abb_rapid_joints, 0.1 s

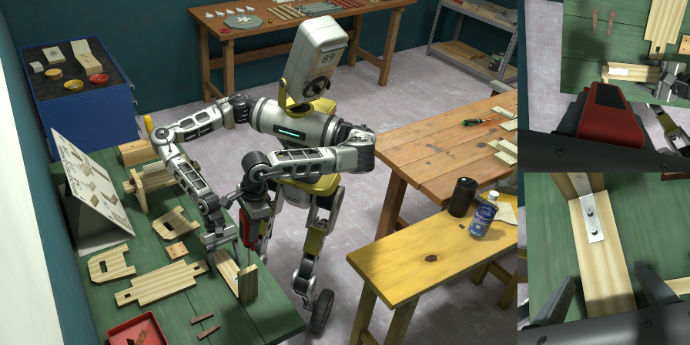R joints 81 36 -106 103 67 -40 18, 468 -41 847, 29 45 -84, 84 -54 0, 78. L joints 118 15 -105 62 116 -92 6, 541 81 1130, 7 -6 -100, -63 -78 0, 42. Torso joints 410. Base. Camera 1267 475 1988, -70 -35 -63, -46 89 1
T_ROB_R: MoveAbsJ [80.9,36.5,-105.7,103.3,67.2,-40.0,18.4], vmax, fine, tool0;
T_ROB_R: g_MoveTo 77.6;
T_ROB_L: MoveAbsJ [117.7,15.0,-104.7,61.6,116.2,-91.5,5.6], vmax, fine, tool0;
T_ROB_L: g_MoveTo 41.9;
Set_torso [410.0];
Set_base [0.0,0.0,0.0];

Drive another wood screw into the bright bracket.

T_ROB_R: MoveAbsJ [79.9,37.2,-106.1,103.1,66.8,-38.2,16.8], vmax, fine, tool0;
T_ROB_L: MoveAbsJ [117.7,12.9,-104.4,67.0,116.9,-88.8,12.8], vmax, fine, tool0;
T_ROB_L: g_MoveTo 31.8;
Set_base [0.2,0.1,0.0];
